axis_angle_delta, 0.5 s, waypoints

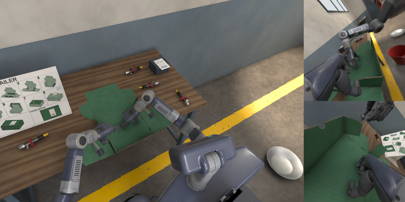R 553 -80 -1, 1 0 -100, 14 99 0, 29, tips 16 16 107, 16 78 107, 6 43 74, -10 40 66, -22 39 60. L 490 77 108, 8 -31 -95, -22 92 -32, 29, tips 16 -17 107, 16 -78 107, 6 -43 74, -10 -40 66, -22 -39 60. Base. Camera -49 333 1085, 48 -45 -75, -60 -79 9

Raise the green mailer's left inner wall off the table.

right position: -0.2 -0.1 -1.1; rotation: -0.02 0.96 -0.27 0.6; gripper: 3.1; thumb: 0.2 -0.2 0.0; index: 0.0 0.0 0.1; middle: 0.0 0.0 0.0; ring: 0.0 0.0 -0.1; little: 0.1 0.0 0.0
left position: -1.6 8.4 -1.2; rotation: -0.22 -0.08 0.97 20.3; gripper: 3.0; thumb: 0.0 0.0 0.0; index: -0.1 0.0 0.1; middle: 0.0 0.0 0.0; ring: 0.0 0.0 -0.1; little: 0.1 0.0 0.0
base: 0.0 0.0 0.0
